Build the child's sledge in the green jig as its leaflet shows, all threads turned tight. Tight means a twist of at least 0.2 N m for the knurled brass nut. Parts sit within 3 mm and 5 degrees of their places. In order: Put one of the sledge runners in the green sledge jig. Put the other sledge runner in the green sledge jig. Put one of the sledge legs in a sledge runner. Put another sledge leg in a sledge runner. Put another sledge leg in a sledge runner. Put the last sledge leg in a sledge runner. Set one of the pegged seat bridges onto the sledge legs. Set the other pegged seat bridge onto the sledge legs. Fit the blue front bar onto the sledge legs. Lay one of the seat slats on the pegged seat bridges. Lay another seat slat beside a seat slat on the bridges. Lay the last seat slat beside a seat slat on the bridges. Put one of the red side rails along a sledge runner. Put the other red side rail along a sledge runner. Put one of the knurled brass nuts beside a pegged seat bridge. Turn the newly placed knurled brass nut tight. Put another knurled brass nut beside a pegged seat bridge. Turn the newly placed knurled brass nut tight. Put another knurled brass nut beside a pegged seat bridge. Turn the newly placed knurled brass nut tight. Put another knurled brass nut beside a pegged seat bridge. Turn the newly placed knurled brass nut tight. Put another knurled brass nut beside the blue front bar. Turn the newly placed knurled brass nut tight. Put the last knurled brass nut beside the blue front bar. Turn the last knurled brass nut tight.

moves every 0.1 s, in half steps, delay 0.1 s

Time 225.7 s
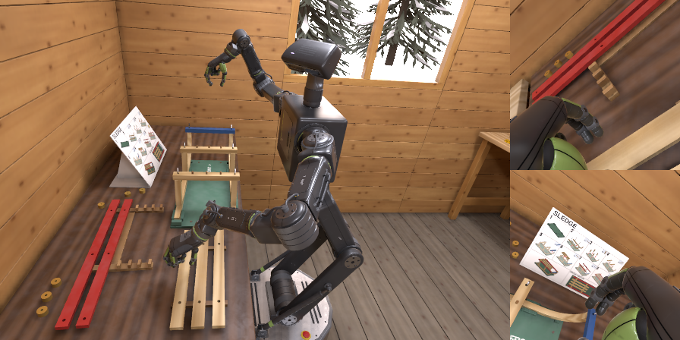C529 R462588610500600500400500507034t515522625i524571626m506572626r490540566l478539560e519597647 L457694435500600500599500511039t515480625i524426625m506426625r490460566l479461559e533611389

L505536504
L503534500
L502528501
L502516501
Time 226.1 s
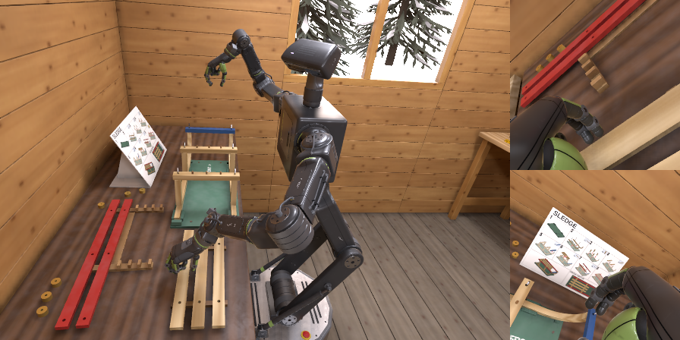C529 R462588610500600500400500507034t515522625i524571626m506572626r490540566l478539560e519597647 L458702436500600500599500511039t515480625i524426625m506426625r490460566l479461559e531615391

Le494496500
L501498498
hold
hold
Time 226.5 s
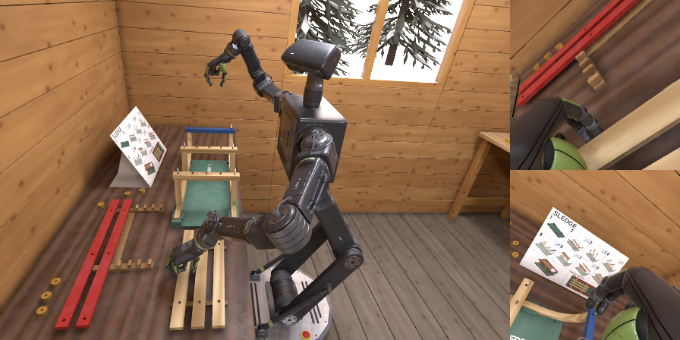C529 R462588610500600500400500507034t515522625i524571626m506572626r490540566l478539560e519597647 L458703436500600500599500511039t515480625i524426625m506426625r490460566l479461559e529616391

Lt500494500i500505500m500505500
hold
Li500505500m500505500
Lt500498499i500501499m500501499
Lt500493498i499503499m500503498r500499499l500500499
Lt501488497i499505499m500505498r500500497l500500497
hold
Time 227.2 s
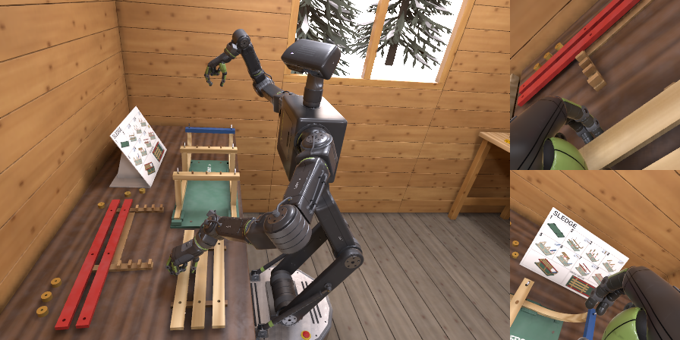C529 R462588610500600500400500507034t515522625i524571626m506572626r490540566l478539560e519597647 L458703436500600500599500511033t515477624i524429625m506429625r490460565l479460559e529616391

Lt501490498r500500497
Lr500500497l501499498
Ll501499498
Lr500500497l500499498
L503488500
